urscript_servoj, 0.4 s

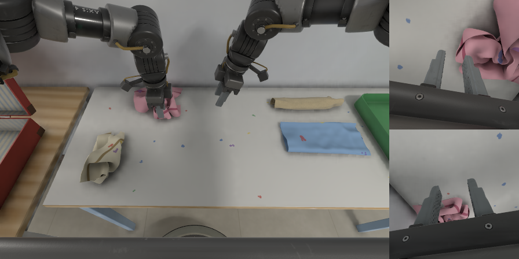R joints 105 17 -113 89 -57 19 76, 571 -82 111, 0 26 -97, -100 1 0, 40. L joints 103 11 -118 89 -65 13 77, 552 116 65, 0 0 -100, 100 -1 0, 27. Torso joints 642. Base. Head 0 55. Camera 122 0 567, 57 0 -82, 0 -100 0
servoj([1.8246, 0.2932, -1.9715, 1.5479, -0.9888, 0.3254, 1.3271]) # right
rq_move(161) # right
servoj([1.7974, 0.1957, -2.0548, 1.5573, -1.1368, 0.2306, 1.3481]) # left
rq_move(192) # left
set_torso([0.642])
set_base([0.000, 0.000, 0.0000])
set_head([0.0007, 0.9610])

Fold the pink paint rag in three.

servoj([1.8245, 0.2927, -1.9719, 1.5464, -0.9888, 0.3259, 1.3263]) # right
servoj([1.7753, 0.1944, -2.0607, 1.5496, -1.1268, 0.2125, 1.3441]) # left
set_base([0.000, 0.000, 0.0002])
